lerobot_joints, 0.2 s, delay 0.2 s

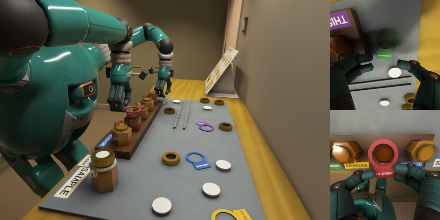R joints 130 63 -77 127 -69 88 -5, 365 -91 100, 0 -2 -100, 14 -99 2, 35, tips 0 -28 130, 12 24 131, -12 24 131. L joints 138 95 -108 130 -76 77 141, 397 272 45, -1 -1 -100, 12 99 -1, 46, tips 0 32 130, 12 -30 130, -12 -31 131. Torso joints 376. Base. Camera 664 -628 330, -26 90 -36, 96 29 2
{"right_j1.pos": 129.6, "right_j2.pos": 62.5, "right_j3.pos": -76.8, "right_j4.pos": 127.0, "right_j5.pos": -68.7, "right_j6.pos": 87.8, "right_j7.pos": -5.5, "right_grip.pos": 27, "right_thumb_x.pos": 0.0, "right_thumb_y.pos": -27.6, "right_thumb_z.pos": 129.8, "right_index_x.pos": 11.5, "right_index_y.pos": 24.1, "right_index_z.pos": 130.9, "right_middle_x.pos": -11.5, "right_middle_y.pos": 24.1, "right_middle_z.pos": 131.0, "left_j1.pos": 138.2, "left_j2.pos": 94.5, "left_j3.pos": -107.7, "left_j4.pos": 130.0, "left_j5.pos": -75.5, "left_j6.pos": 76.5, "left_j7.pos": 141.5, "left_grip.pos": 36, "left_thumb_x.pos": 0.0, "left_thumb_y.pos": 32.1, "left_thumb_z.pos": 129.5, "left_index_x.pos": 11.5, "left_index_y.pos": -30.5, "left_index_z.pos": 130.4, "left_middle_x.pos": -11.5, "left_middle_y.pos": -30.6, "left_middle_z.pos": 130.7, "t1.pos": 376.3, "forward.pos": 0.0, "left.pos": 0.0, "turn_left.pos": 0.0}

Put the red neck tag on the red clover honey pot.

{"right_j1.pos": 127.8, "right_j2.pos": 61.0, "right_j3.pos": -76.9, "right_j4.pos": 120.4, "right_j5.pos": -62.3, "right_j6.pos": 90.6, "right_j7.pos": -9.8, "right_grip.pos": 16, "right_thumb_x.pos": 0.0, "right_thumb_y.pos": -19.5, "right_thumb_z.pos": 126.5, "right_index_x.pos": 11.5, "right_index_y.pos": 17.3, "right_index_z.pos": 128.5, "right_middle_x.pos": -11.5, "right_middle_y.pos": 17.3, "right_middle_z.pos": 128.6, "left_j1.pos": 138.2, "left_j2.pos": 94.6, "left_j3.pos": -107.7, "left_j4.pos": 130.1, "left_j5.pos": -75.5, "left_j6.pos": 76.6, "left_j7.pos": 141.5, "left_grip.pos": 36, "left_thumb_x.pos": 0.0, "left_thumb_y.pos": 32.2, "left_thumb_z.pos": 129.3, "left_index_x.pos": 11.5, "left_index_y.pos": -30.7, "left_index_z.pos": 130.5, "left_middle_x.pos": -11.5, "left_middle_y.pos": -30.9, "left_middle_z.pos": 130.4, "t1.pos": 376.2, "forward.pos": 0.0, "left.pos": 0.0, "turn_left.pos": 0.0}
